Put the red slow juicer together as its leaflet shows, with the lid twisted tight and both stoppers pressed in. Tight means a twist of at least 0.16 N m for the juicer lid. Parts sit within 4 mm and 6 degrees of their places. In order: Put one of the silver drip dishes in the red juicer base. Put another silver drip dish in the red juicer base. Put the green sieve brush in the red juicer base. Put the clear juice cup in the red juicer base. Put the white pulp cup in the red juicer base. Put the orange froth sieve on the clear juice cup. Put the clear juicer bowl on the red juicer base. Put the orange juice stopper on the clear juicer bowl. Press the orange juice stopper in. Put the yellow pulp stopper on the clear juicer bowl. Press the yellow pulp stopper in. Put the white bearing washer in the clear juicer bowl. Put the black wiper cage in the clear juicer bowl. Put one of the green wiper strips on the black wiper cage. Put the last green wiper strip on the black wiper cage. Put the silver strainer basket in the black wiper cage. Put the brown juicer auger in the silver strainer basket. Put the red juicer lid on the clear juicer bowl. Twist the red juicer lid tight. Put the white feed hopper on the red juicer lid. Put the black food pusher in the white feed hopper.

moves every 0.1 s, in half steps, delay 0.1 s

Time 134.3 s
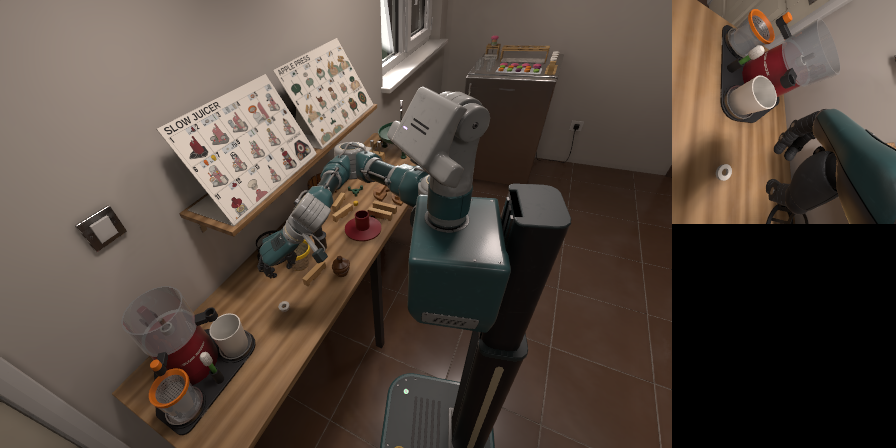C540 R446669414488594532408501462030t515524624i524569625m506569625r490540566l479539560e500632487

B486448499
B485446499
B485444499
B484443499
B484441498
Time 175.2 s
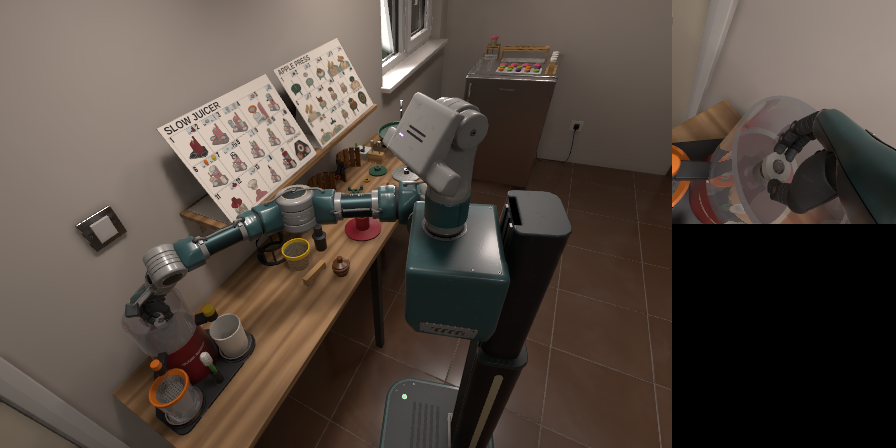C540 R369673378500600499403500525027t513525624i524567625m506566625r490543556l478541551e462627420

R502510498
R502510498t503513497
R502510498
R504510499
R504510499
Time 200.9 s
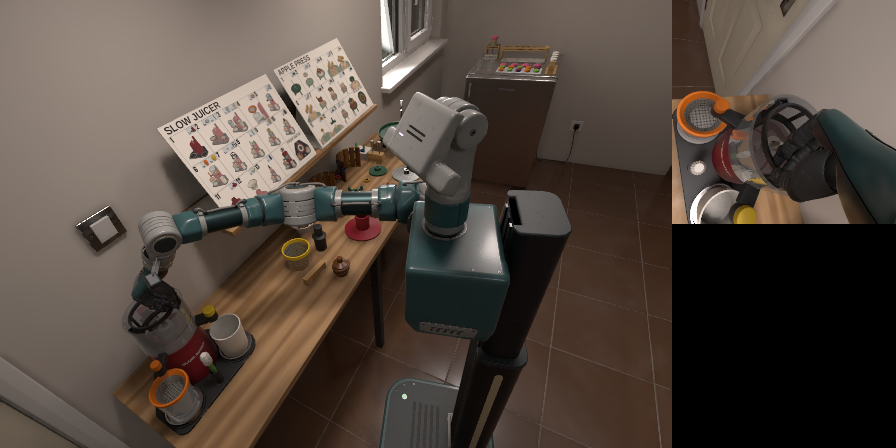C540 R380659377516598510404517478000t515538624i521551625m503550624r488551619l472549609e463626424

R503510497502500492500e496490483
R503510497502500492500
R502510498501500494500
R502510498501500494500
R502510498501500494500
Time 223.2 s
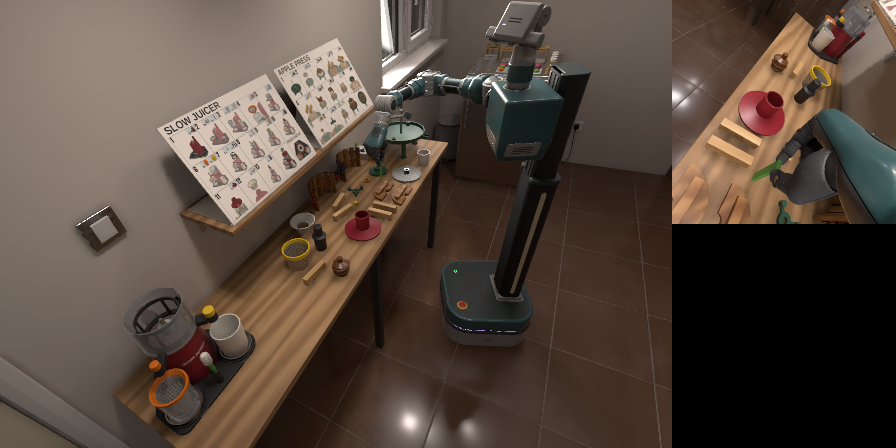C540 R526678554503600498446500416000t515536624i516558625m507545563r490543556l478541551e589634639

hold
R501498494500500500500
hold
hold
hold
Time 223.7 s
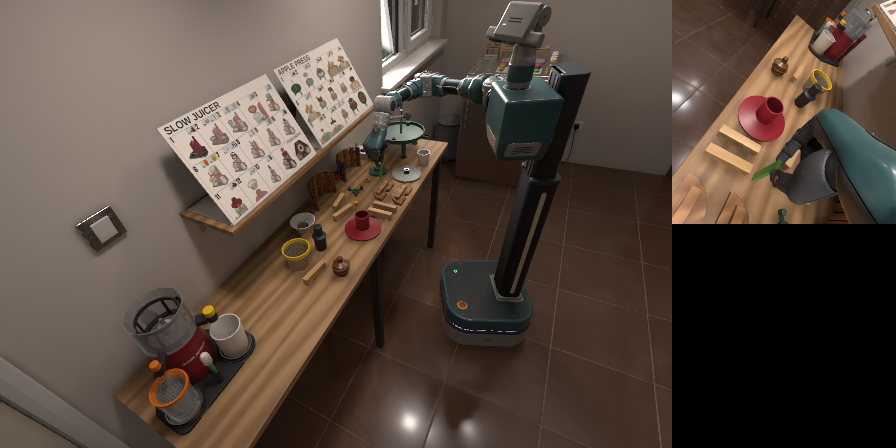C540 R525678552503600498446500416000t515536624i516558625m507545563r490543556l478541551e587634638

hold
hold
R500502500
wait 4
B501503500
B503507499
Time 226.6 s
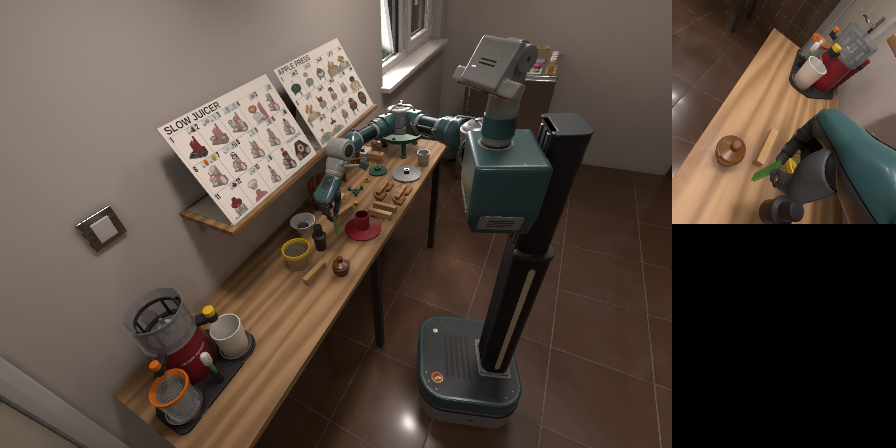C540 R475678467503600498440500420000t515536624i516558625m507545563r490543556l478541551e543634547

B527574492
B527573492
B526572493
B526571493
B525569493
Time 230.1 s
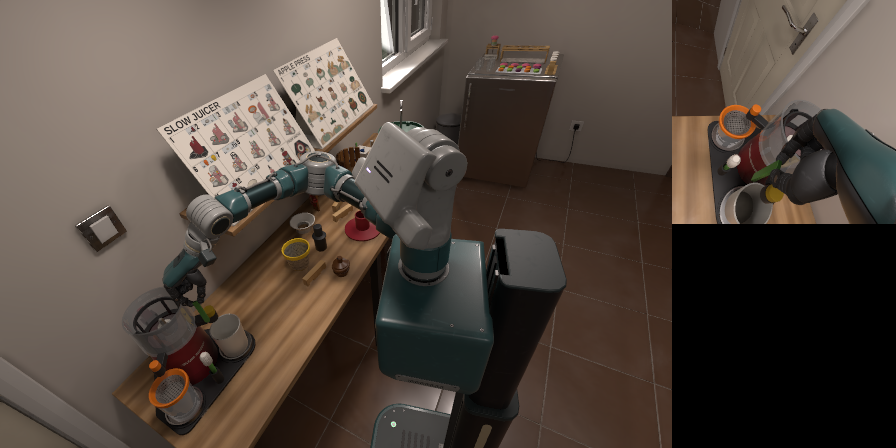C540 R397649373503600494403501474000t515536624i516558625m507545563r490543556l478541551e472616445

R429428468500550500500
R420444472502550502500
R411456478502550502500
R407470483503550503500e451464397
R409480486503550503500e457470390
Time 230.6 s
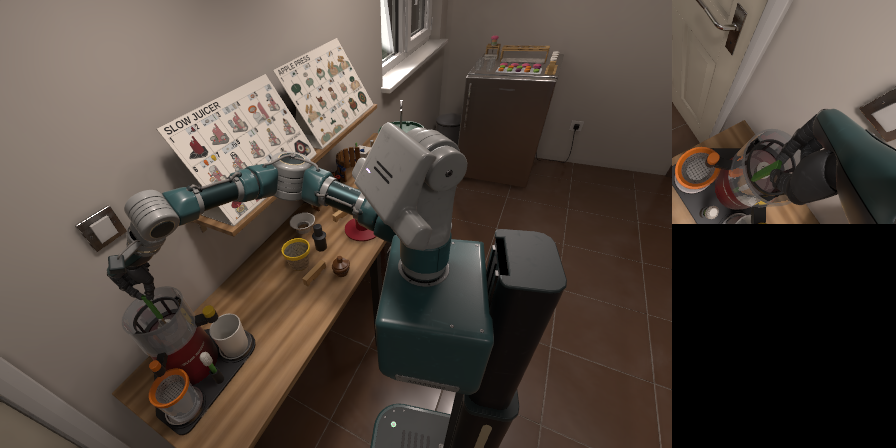C540 R375635367500600494402501518000t515536624i516558625m507545563r490543556l478541551e459605422

R421496486505546503500
R439510490503540503500
R462522494503532503500
R484526498503524503500
R496518499
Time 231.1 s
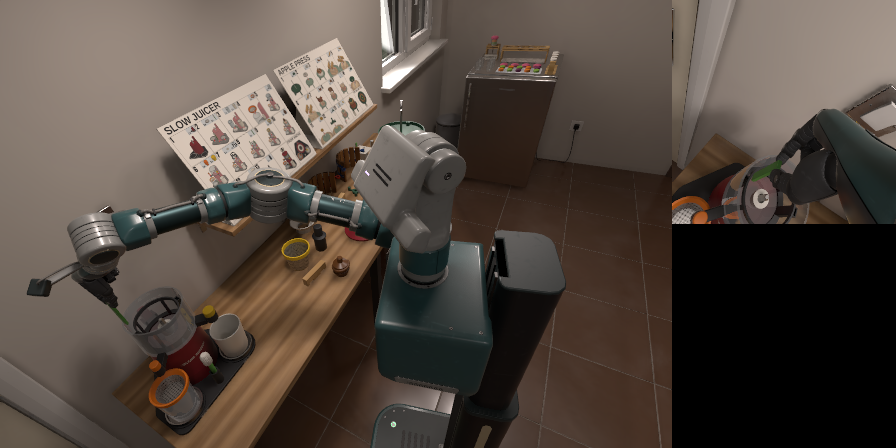C540 R361638365498600498413499549000t515536624i516558625m507545563r490543556l478541551e452604402

R502508500502504502500
R502500498
R502500498
R502502498
R502512498498500500500
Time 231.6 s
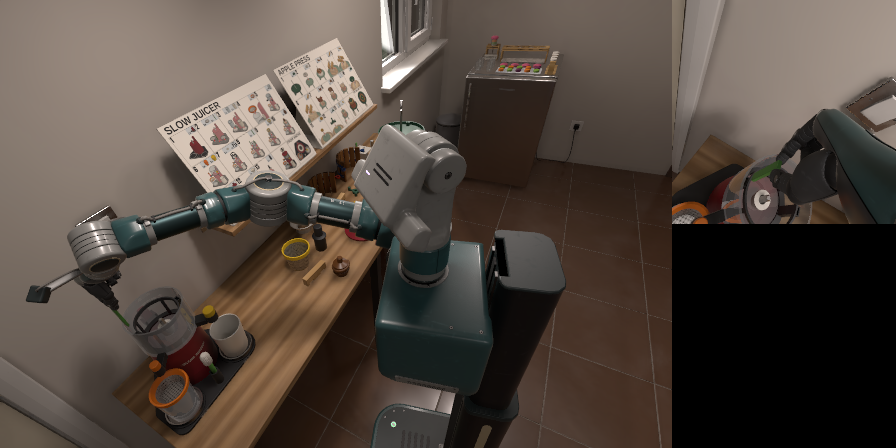C540 R361639365496600498414498551000t515536624i516558625m507545563r490543556l478541551e452605402

R500524500
R500532502498502500500
R500530502
R502520500
hold
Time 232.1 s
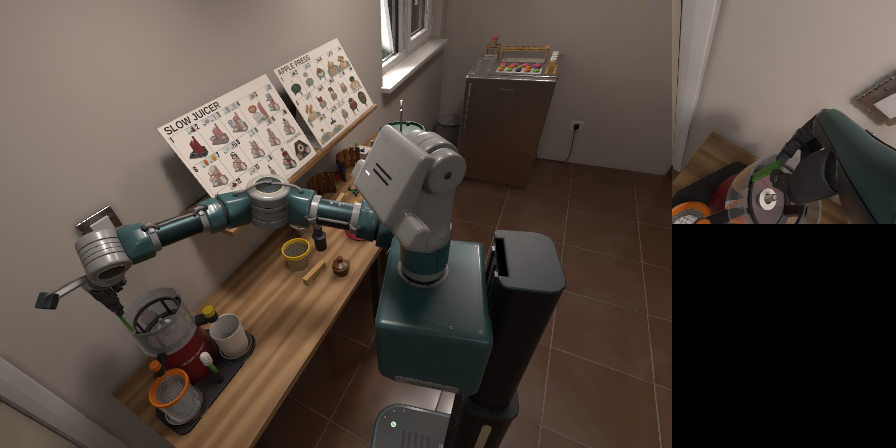C540 R361646366497600497414499551000t515536624i516558625m507545563r490543556l478541551e452608404

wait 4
R502498500
hold
hold
hold
R503502497
R505506495502502500500
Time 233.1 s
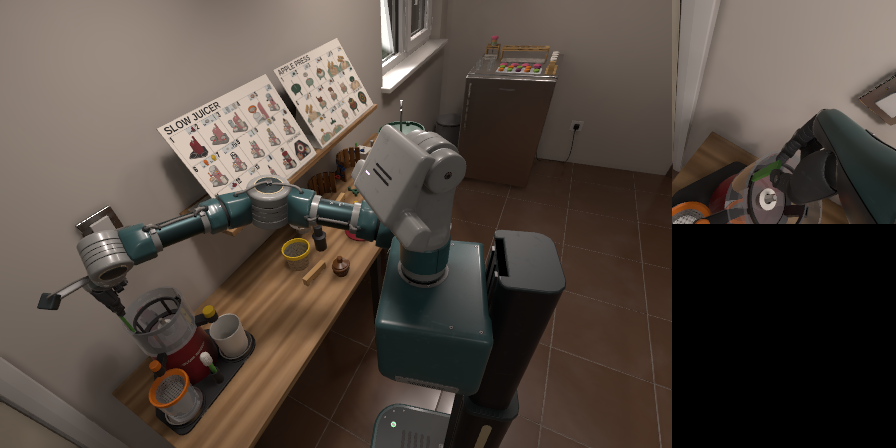C540 R361645366497600497414499551000t515536624i516558625m507545563r490543556l478541551e452608404

R505510495
R503510497
R502512498
R502512498
R502512498
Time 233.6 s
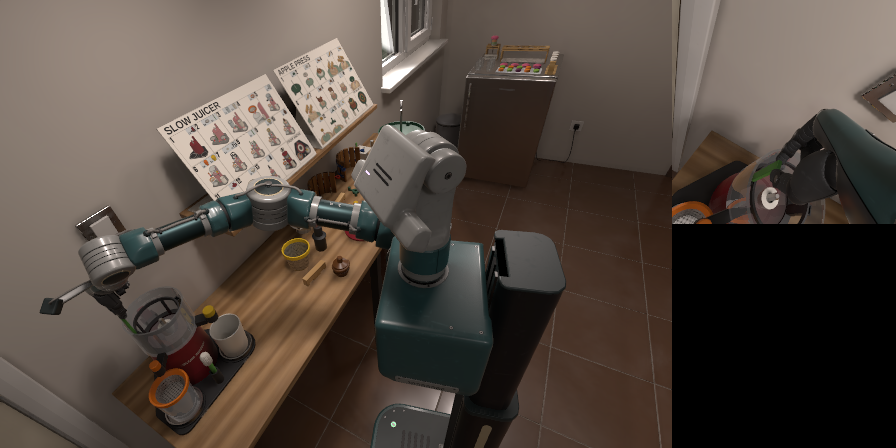C540 R361648366497600498415498552000t515536624i516558625m507545563r490543556l478541551e451610404

R502510498
R502510498
R503510497
R503512497502500500500e499498496
R502512498e497500495
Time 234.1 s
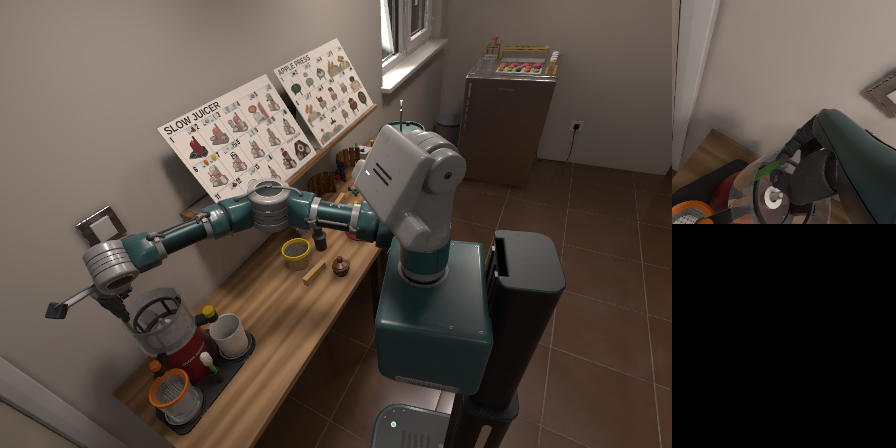C540 R361651366497600498415498552000t515536624i516558625m507545563r490543556l478541551e451611405

R502510498504500499500
R502510498505500497500
R501510496505500497500
R501510496505500497500
R503512497505500497500
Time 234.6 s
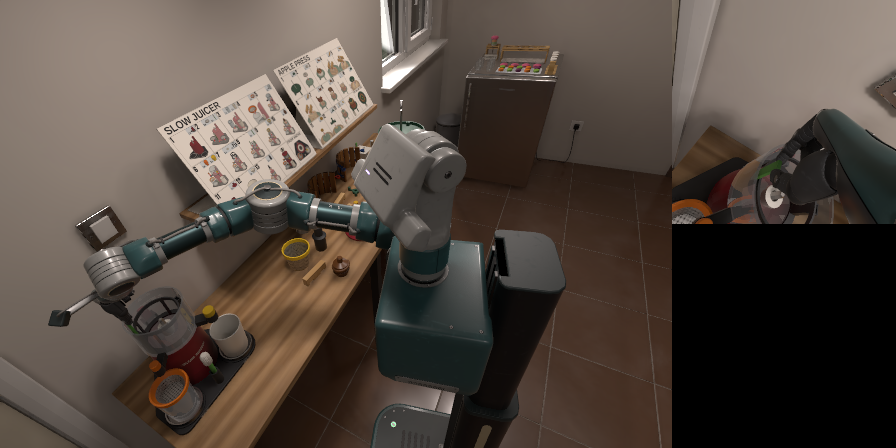C540 R361654366498600501415498552000t515536624i516558625m507545563r490543556l478541551e451611403

R502512498505500497500
R502512498
R502512498
R502512498502500500500
R502510498
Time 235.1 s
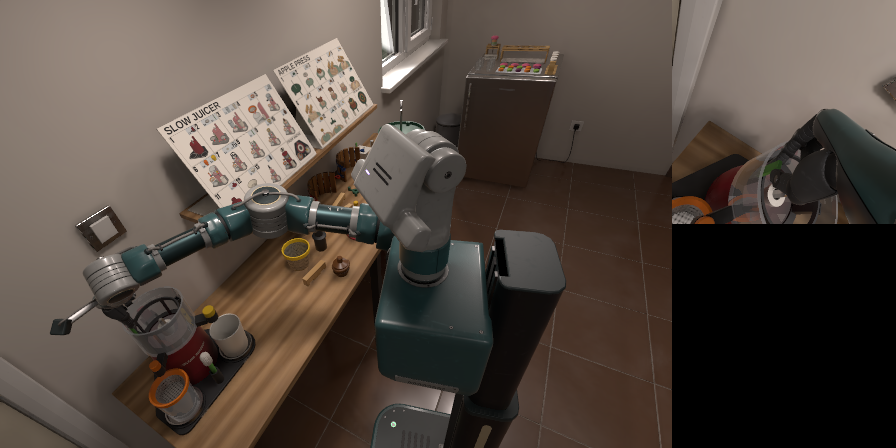C540 R361657366500600504414498552000t515536624i516558625m507545563r490543556l478541551e450613402

R502510498
R502510498
R502512498
R502510498
R504510499493500505500
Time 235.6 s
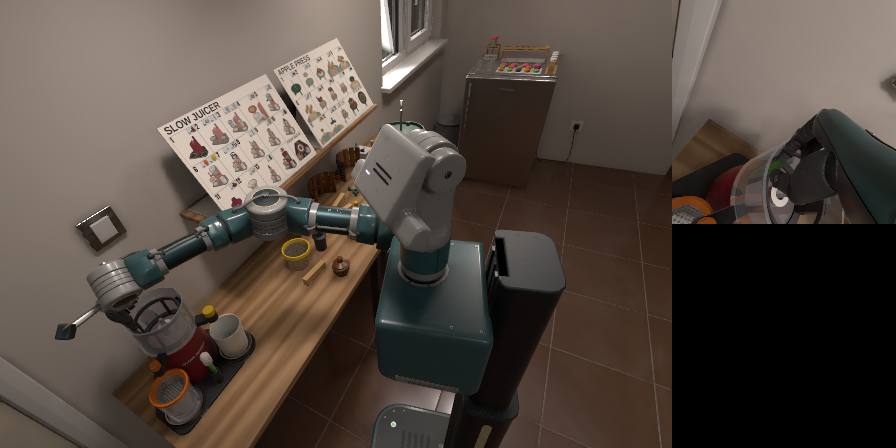C540 R361660366500600504415498552000t515536624i516558625m507545563r490543556l478541551e450614402

R508510502483500511500
R509510504474500515500
R511510505472500516500
R508510500477500513500
R507512497e507510522
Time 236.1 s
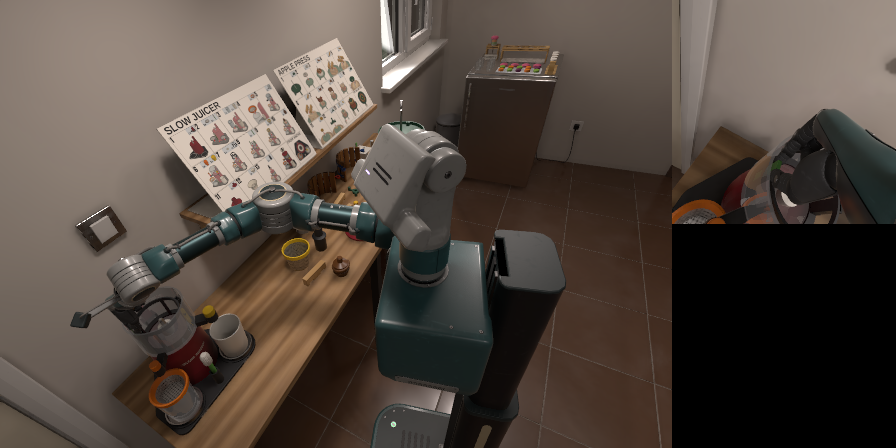C540 R362663366490599487415498552000t515536624i516558625m507545563r490543556l478541551e453619415

R503508497
hold
Rt502514495
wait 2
Rt501507498i501492498
R500502498t500501500i500500501
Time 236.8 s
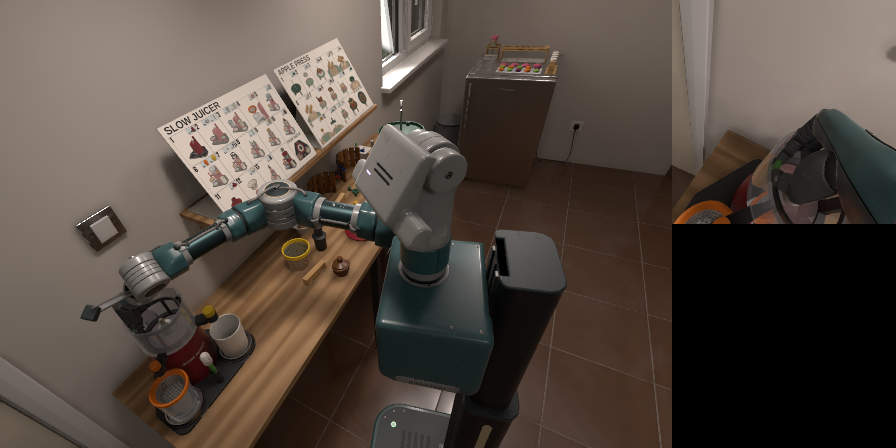C540 R362664366488598484415499552000t515537623i516558625m507545563r490543556l478541551e453619416

Rt500499500i500501500
R503502497t500498500i500501499
R503502497i500501499
hold
Rt500498500
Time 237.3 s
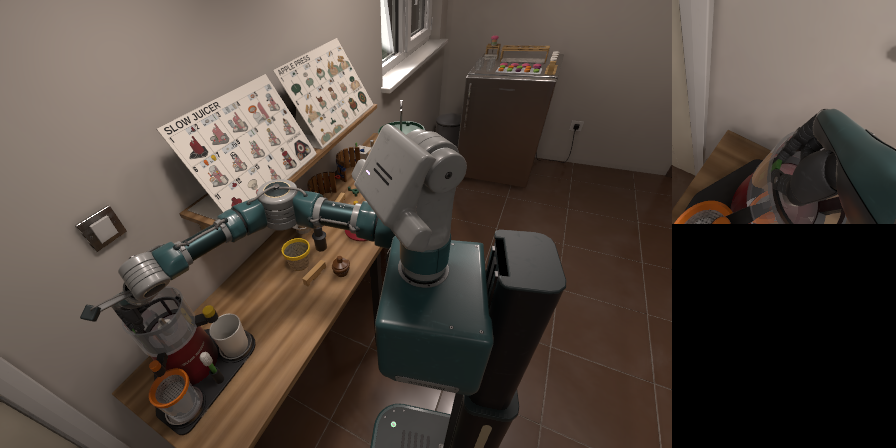C540 R362664366489598484415499552003t515535623i516561625m507545562r490543556l478541551e453619415

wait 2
Rt500498501
R503498497t500497501
R503488497
R502474498
R508456500m500500502r500499502l500500502
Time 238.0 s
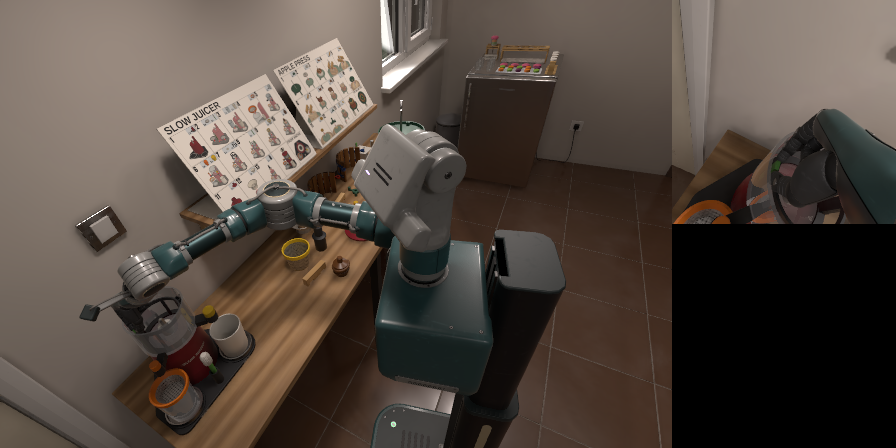C540 R362662366489598484415499552005t515533624i516561625m507545562r490543556l478541551e453618415

R520450504i500501500m500499505r500498504
R552458516m500497506r500497505l501498505
R584472529t500499500m500500505r500499505l500499503e539478574
R610488539m500500504r500500504l500500503
R621500543500500500500m500501504r500501503l500500502
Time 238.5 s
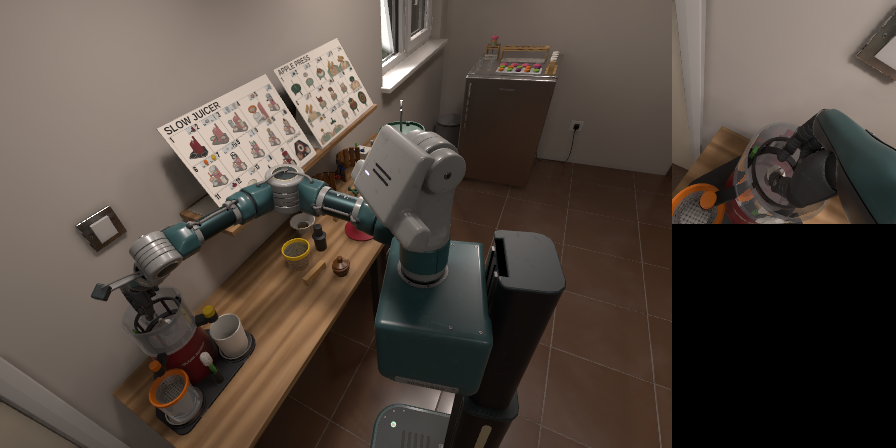C540 R377653371488598484415498552006t515532624i516562625m507544570r490541562l478540556e461612429

R624510542m500500502r500500502
R622516542m499500502r500500502l500500501e564508580
R616518538m499500502l500500501e566506572
R609518535r500499501e566506564
R588516528r500499501
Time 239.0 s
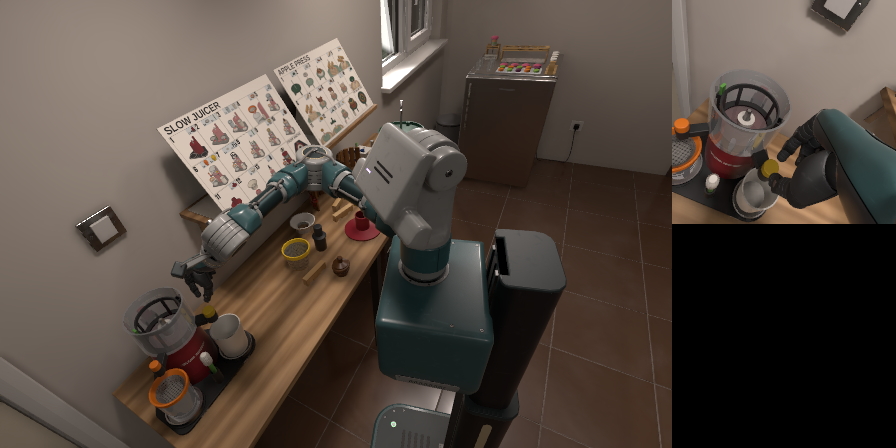C540 R407656382487598484415498553006t515531624i516562625m506544573r490541565l478540558e477614449

R567514521m500500501
R548510515l501499501
R535508510
R520504504
hold
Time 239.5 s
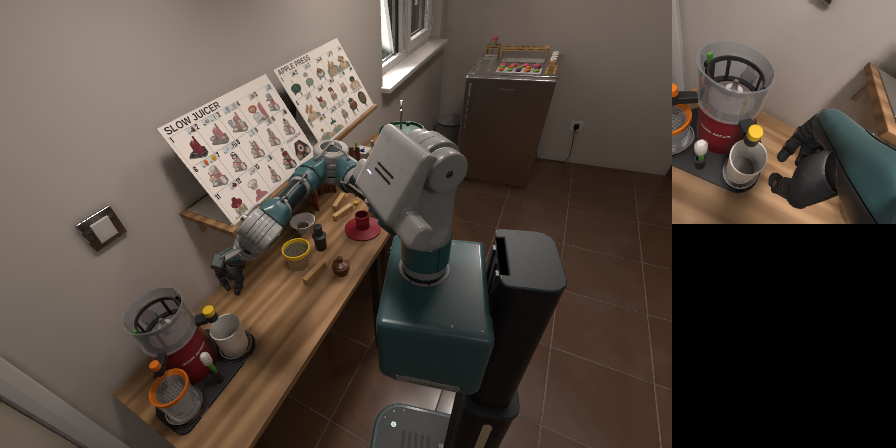C540 R419659387488598484415498552006t515531624i516562625m506543574r490540566l479539559e485616455

hold
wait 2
R503498497
B499498500
B498494500
B497490501
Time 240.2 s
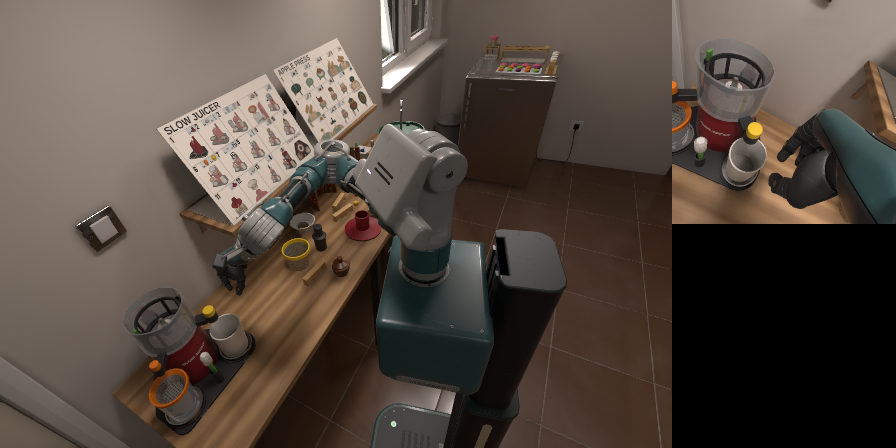C540 R419659387489598484415499552006t515531624i516562625m506543574r490540566l479539559e485616456

B496486501
B494482502
B493478502
B492474502
B491470502
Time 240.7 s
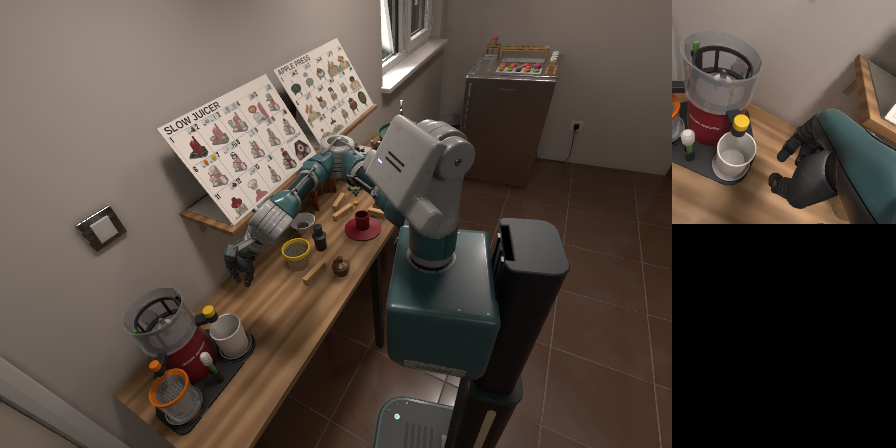C540 R425659395488598484415498552006t515531624i516562625m506543574r490540566l479539559e490616464

B489467503
B488463504
B487460503
B487457503
B486455504
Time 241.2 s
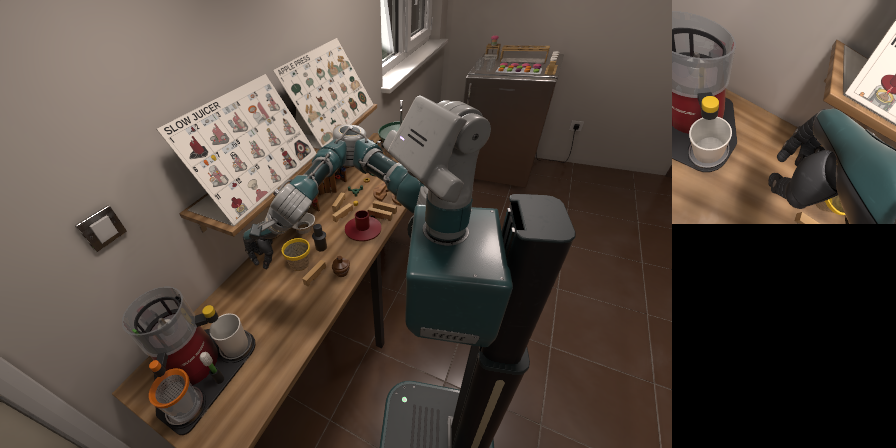C540 R435659411489598484414498551006t515531624i516562625m506543574r490540566l479539559e500616480

B485452505
B483449505
B483446504
B482444504
B482443505
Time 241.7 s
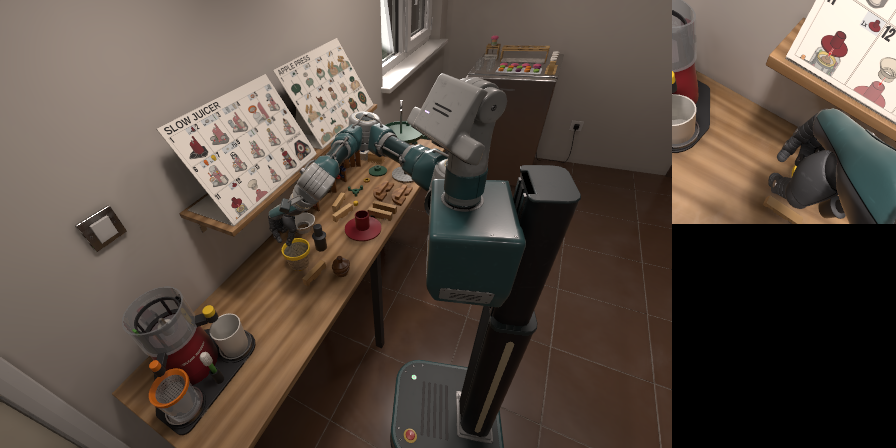C540 R449659432489598484413498550006t515531624i516562625m506543574r490540566l479539559e512616503

B482442505
B482441505
B481440505
B480439506
B480439506
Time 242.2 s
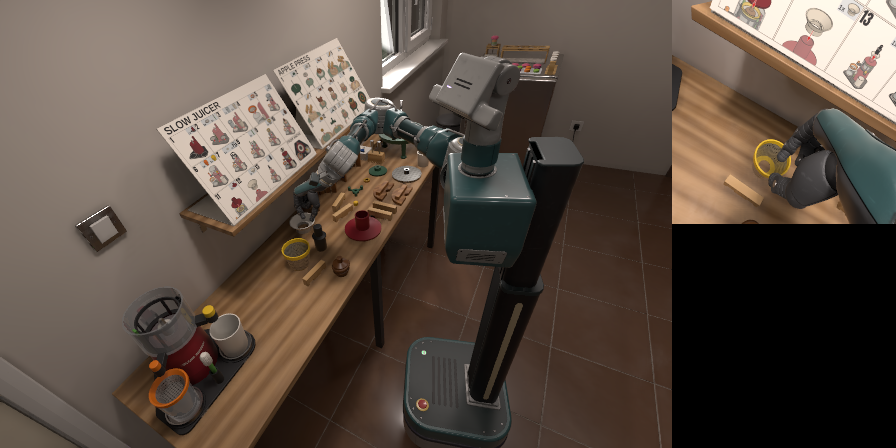C540 R464659457489598483412499548006t515531624i516562625m506543574r490540566l479539559e527616529

B481439505
B481439505
B481439505
B481440505
B482441505
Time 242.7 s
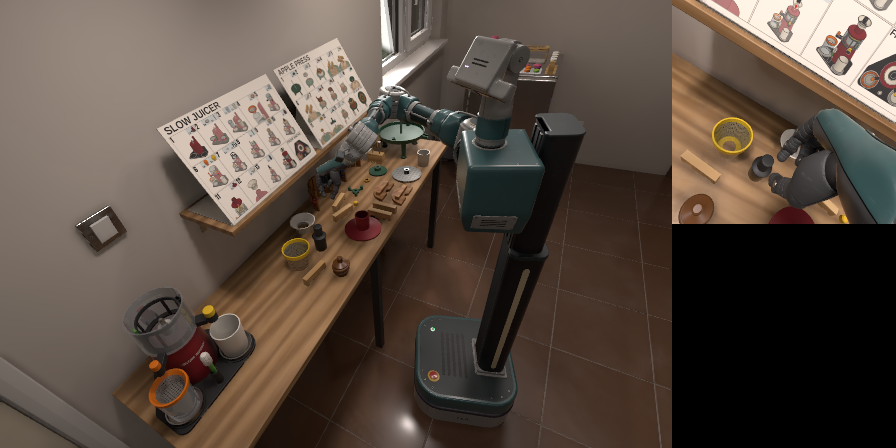C540 R480659483490598483411499546006t515531624i516562625m506543574r490540566l479539559e541616556

B482443505
B483444505
B483446504
B484448504
B484451504
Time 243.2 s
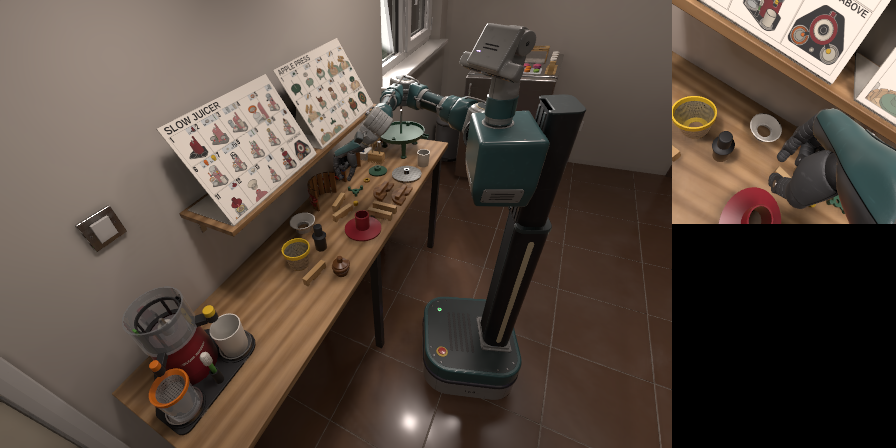C540 R493659507490598483411499545006t515531624i516562625m506543574r490540566l479539559e553616581

B485454505
B486457504
B487460504
B488463503
B489466503
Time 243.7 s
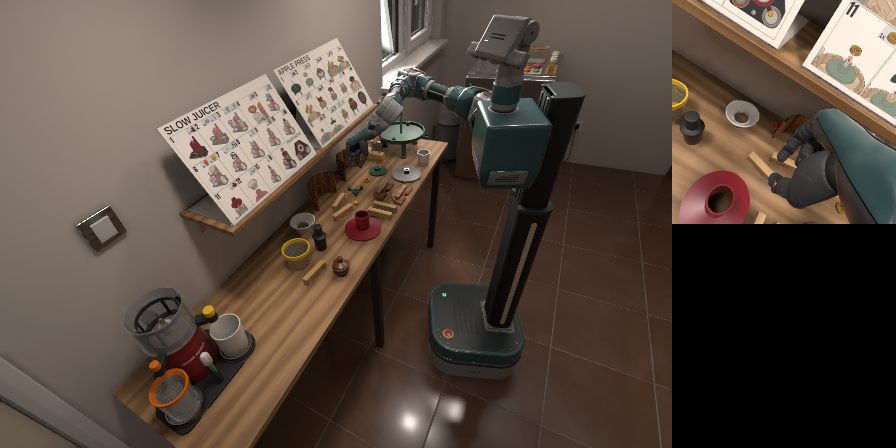C540 R504659526490598483410499544006t515531624i516562625m506543574r490540566l479539559e562616600

B491469502
B492473502
B493477502
B494481502
B495485502
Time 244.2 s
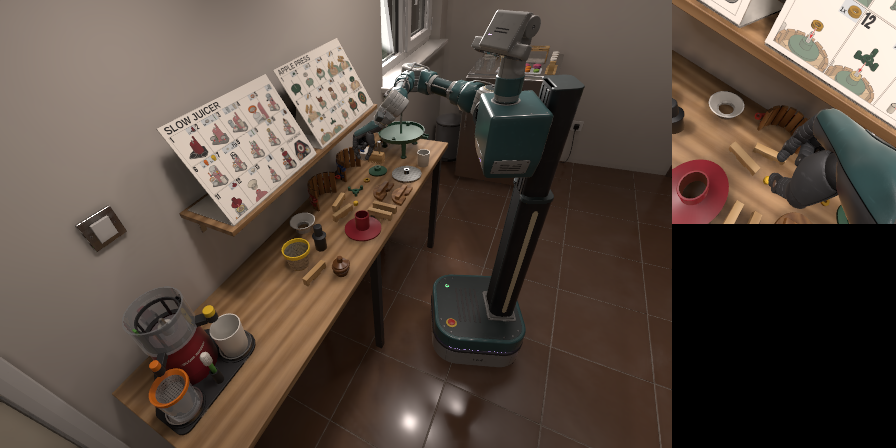C540 R510659537490598483410499543006t515531624i516562625m506543574r490540566l479539559e568616612

B496490501
B498494500
hold
hold
hold
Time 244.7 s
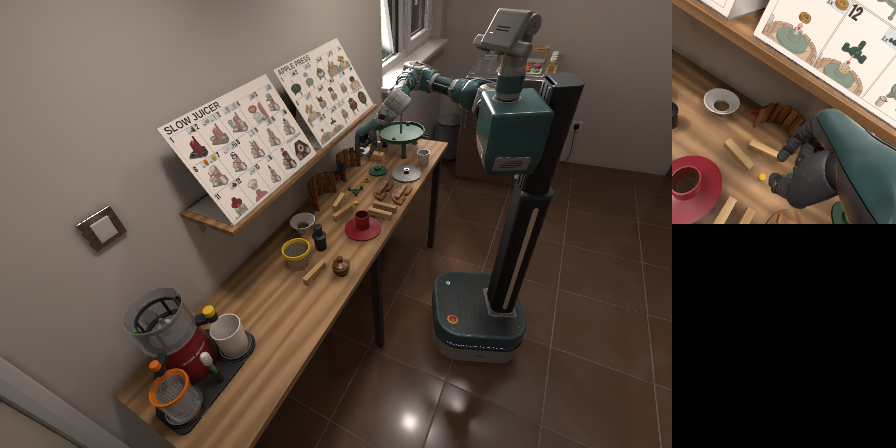C540 R511659540490598483410499543006t515531624i516562625m506543574r490540566l479539559e569616615

hold
hold
R507508514502494500500
R511518531506490501500
R518528557509484504500
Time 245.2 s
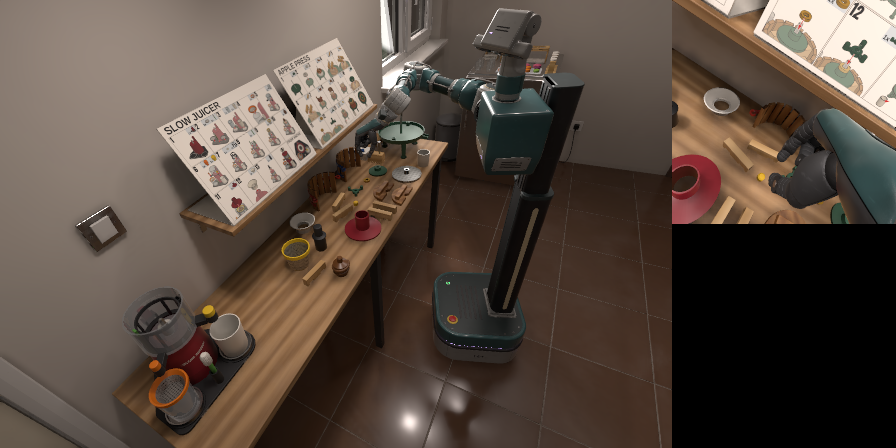C540 R512661543491598484408498540006t515531624i516562625m506543574r490540566l479539559e572617618

R523536573511476507500t500498500i499502500
R527548592515470507500
R529554607517466506500t500498500i499503500e633528565
R529554617519464506500e646522555
R527550619517462508500t500498500i500502500e647520541
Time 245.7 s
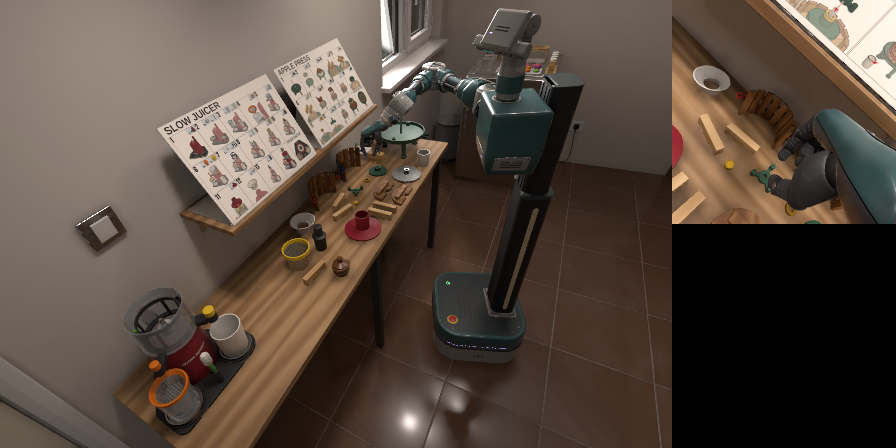C540 R518672568488599494402489513010t515529624i515564625m506544574r490540566l479539559e601624633

R524548620517462508500e640518525
R522546622516462510500i500502500
R520544621516464512500
R519544617516464512500
R513536605514466511500
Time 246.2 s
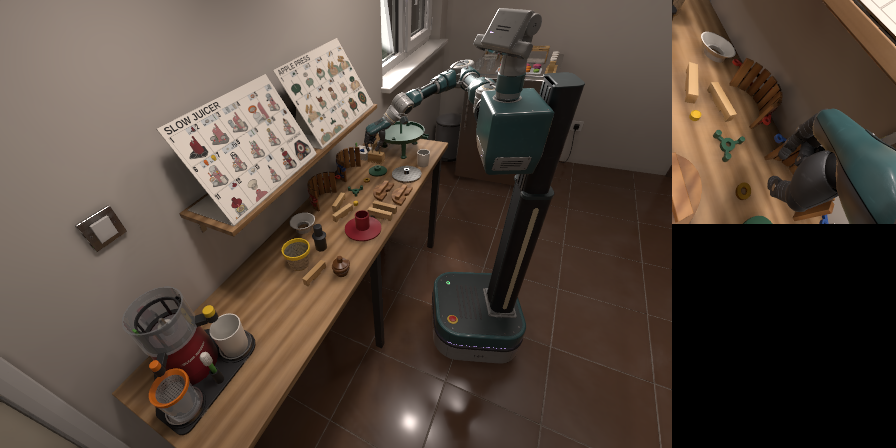C540 R523684599480598502404481479012t515528624i515566625m506544574r490540566l479539559e630627636

R511528590512470511500
R506524581512474511500
R498520584515474507500
R488516590518472504500
R477510593518468502500
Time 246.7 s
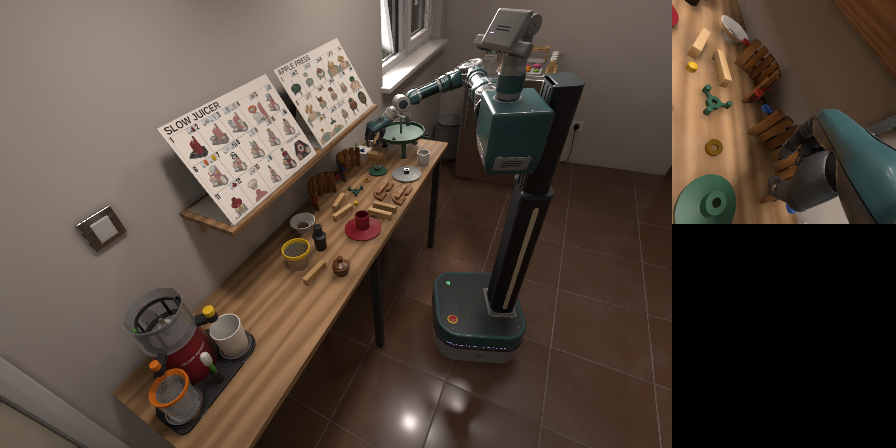C540 R522691623472596507413478455012t515528624i515566625m506544574r490540566l479539559e634627636

R467504603522464501500
R457500611527460500500
R452502612529458500500e406506499
R457508603526460502500e397508493
R466514580522468501500
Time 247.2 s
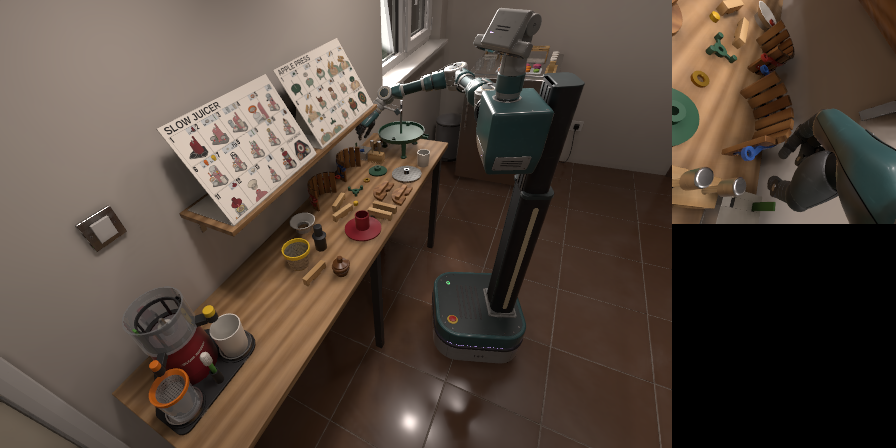C540 R511693651468593516434490425012t515528624i515566625m506544574r490540566l479539559e615629636

R480526555519474498500
R490530528513482495500
R495528511510490494500
R500516500
hold
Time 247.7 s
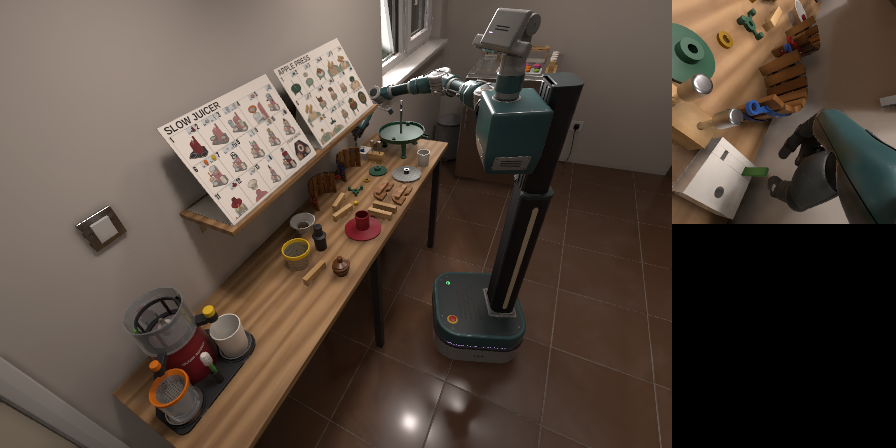C540 R508699659468592521446500416012t515528624i515566625m506544574r490540566l479539559e603632633

R504498499502500500500
R502498498
hold
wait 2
R501496494
hold
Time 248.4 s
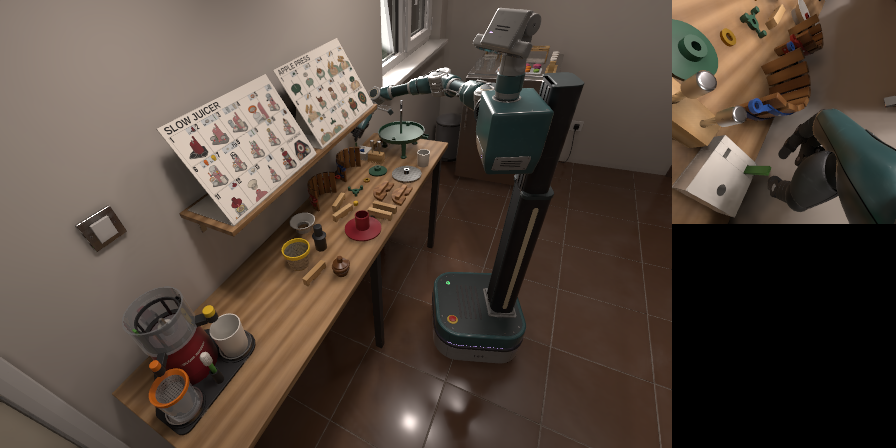C540 R508699659468592522446501416012t515528624i515566625m506544574r490540566l479539559e603632633

hold
hold
R492510500500498498500
R485520505
R485528503498498498500
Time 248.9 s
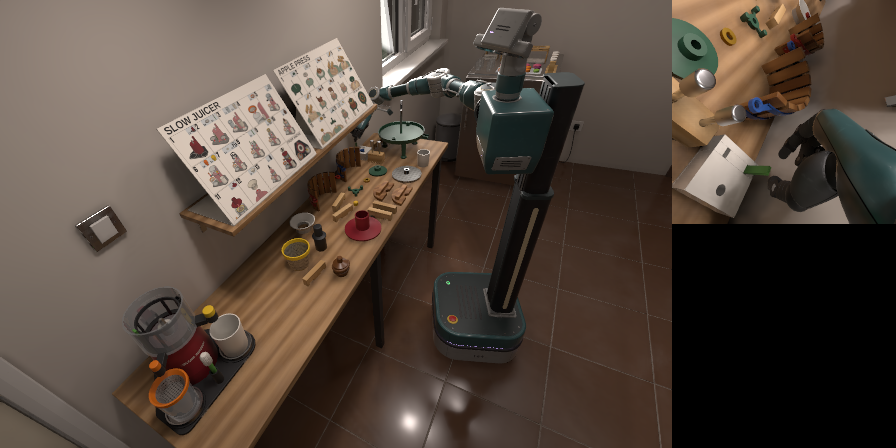C540 R506702660468592521446501416012t515528624i515566625m506544574r490540566l479539559e599633632

R494526501
R500522498
R505514497
R503506497
hold
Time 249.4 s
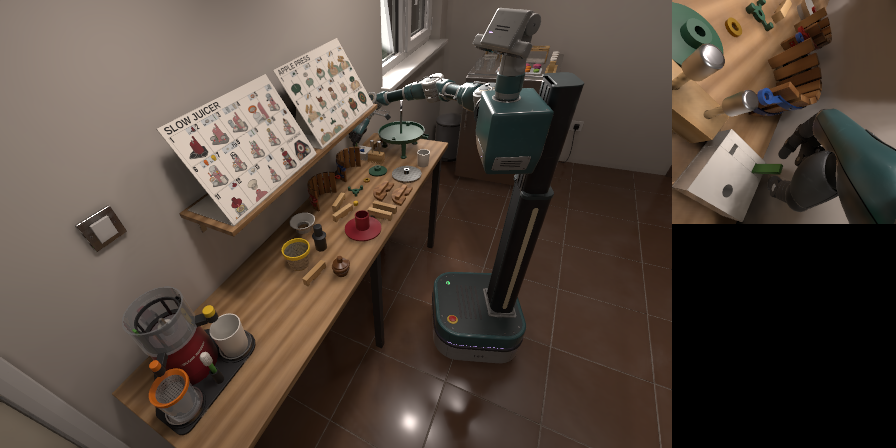C540 R505707660469593520447501415012t515528624i515566625m506544574r490540566l479539559e596636630

hold
R503498497
Rt500502500i499499500
Rt500504500i500497500
R503498497
Rt500503500i500496500
Rt500503500
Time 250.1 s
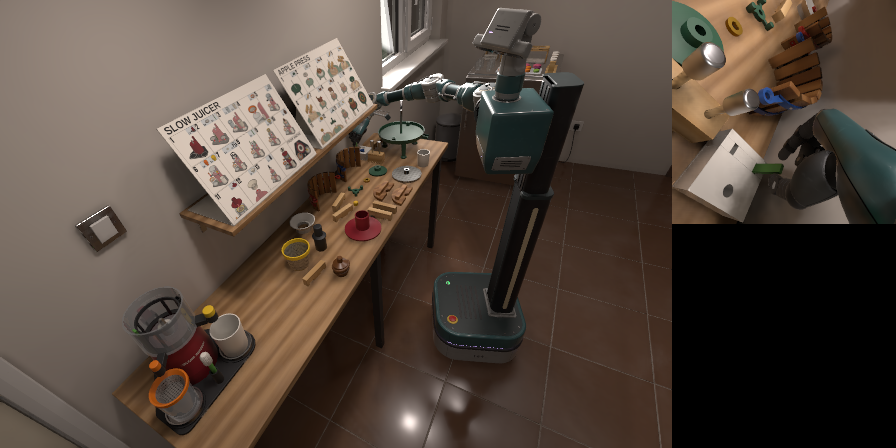C540 R505707660469593521447501415007t515531624i515564625m506544574r490540566l479539559e596636630

Rt500503500i500497500
Rt500503500i500496500
Rt500503500
Rt500503500i500496500
Rt500502499i500497499
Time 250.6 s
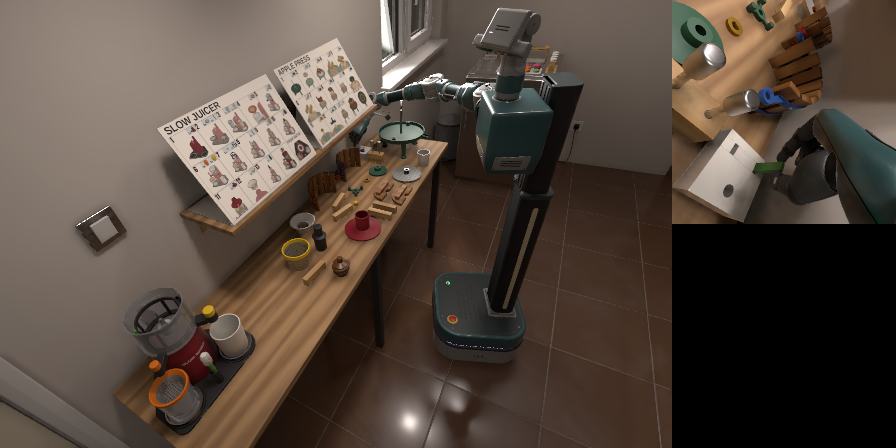C540 R505707660469593521447501415002t515535624i516560625m506544574r490540566l479539559e596636630

Rt501509497i501491497m500500498r500501498l500500498
Rt502515494i503486494m500500497r500500497
Rt502516494i503485494m500500497r500500497l501500497
Rm500500497r500500497
Rm500500497r500500497l501501498
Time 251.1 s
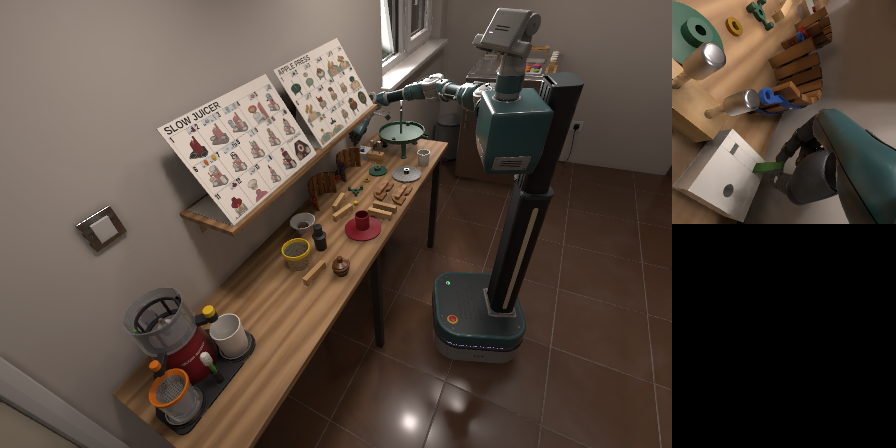C540 R505707660469593521447501415000t515536623i517558625m506544571r490540563l479539557e596636630

Rm500500497r500500497l501501498
Rm500500497r500500497l500500498
R503496497t502515495m500500497l500500498
R503486497m500500497r500501497l500500498
R503472497
R503454497m500500497l500501499
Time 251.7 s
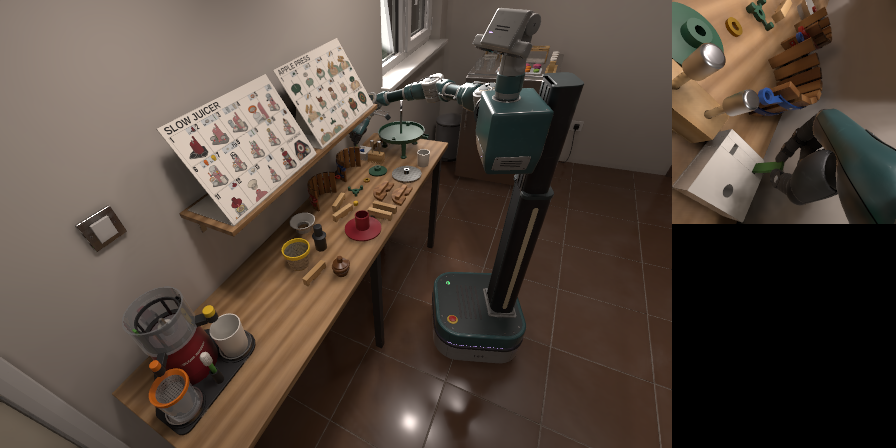C540 R505706660469593521447501415000t515536624i517558625m506544566r490541558l479540553e596635631

R504440493
R509424479499500504500m500501498r499501499l500501499
R517416459499500506500
R534420432498500508500
R549436409498500510500r500502499l500501499
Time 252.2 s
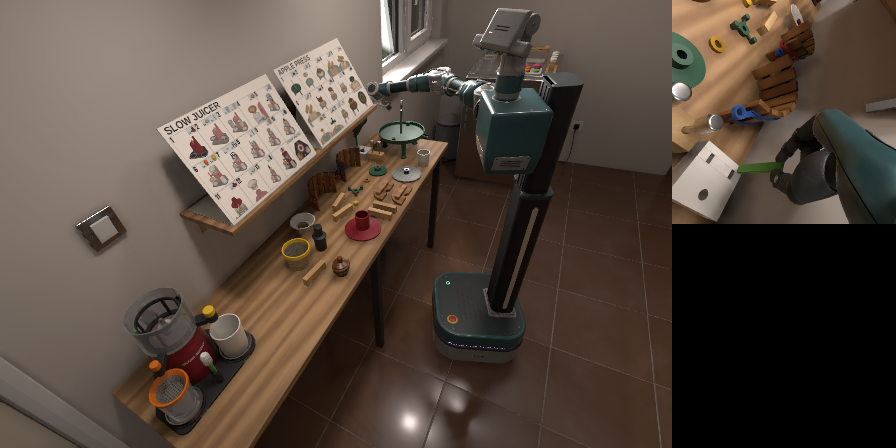C540 R507689655466592520447499415000t515536624i517558625m506545563r490542557l478541551e610628635

R567466400498500508500
R579492401
R579516401498500502500
R570526397498500502500
R549526390498500498500
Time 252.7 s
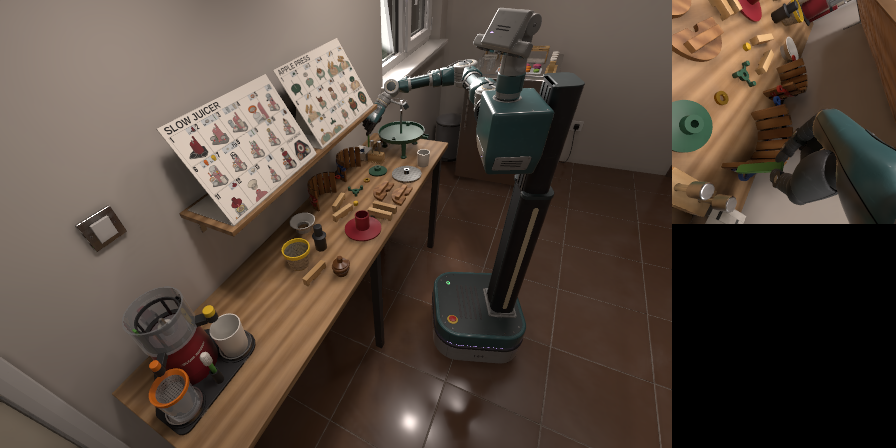C540 R524684631462590520446496416000t515536624i517558625m506545563r490543556l478542550e635626636

R526518391499498494500
R508510408502498492500
R502506429502498490500
R499500449502500492500
R500498461499500494500
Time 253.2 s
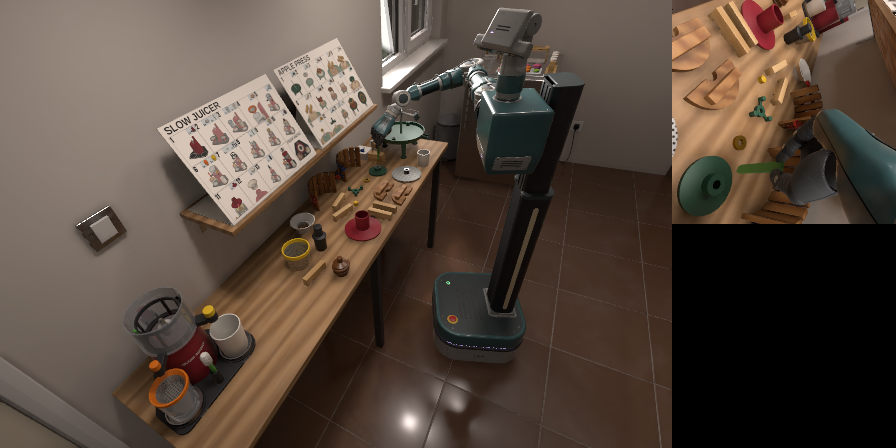C540 R529688609467592520447500415000t515536624i517558625m506545563r490543556l478542550e634627636

R501498478
hold
Rt503515495
hold
hold
